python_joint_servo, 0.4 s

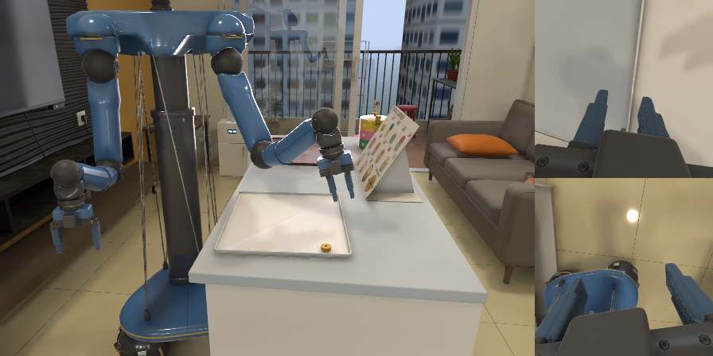R joints 9 4 111 0 -112 -9, 452 -272 787, 5 0 -100, 0 -100 0, 94. L joints 27 30 96 -10 -113 -54, 545 498 923, 13 25 -96, -35 -89 -28, 38. Torso joints 607. Base. Camera 1563 91 1361, -93 17 -34, 18 98 -1
right.servo_j([0.153, 0.065, 1.934, 0.006, -1.949, -0.153])
right.gripper.move(0.094)
left.servo_j([0.480, 0.531, 1.682, -0.178, -1.973, -0.947])
left.gripper.move(0.038)
torso.move(0.607)
base.move(0.000, 0.000, 0.000)

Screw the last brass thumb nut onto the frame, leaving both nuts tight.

left.servo_j([0.368, 0.726, 1.273, -0.071, -1.927, -0.712])
